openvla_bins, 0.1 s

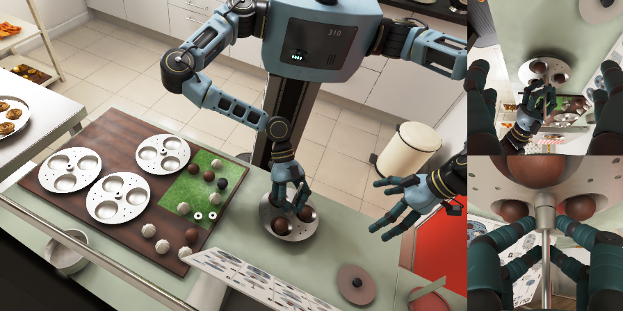R 165 142 821, 22 97 14, 91 -25 32, 18, tips 18 -16 131, 19 18 131, -19 6 128, -19 -7 128. L 351 126 707, -43 47 77, -37 69 -63, 112, tips 19 66 131, 19 -66 131, -19 -66 131, -19 66 131. Base. Camera 776, 9 -65 -76

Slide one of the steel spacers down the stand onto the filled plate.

128 128 128 128 128 128 58 128 125 128 128 131 128 128 132 129 128 124 129 128 128 128 128 128 128 255 128 128 128 128 128 128 128 128 128 128 128 128 128 128 128
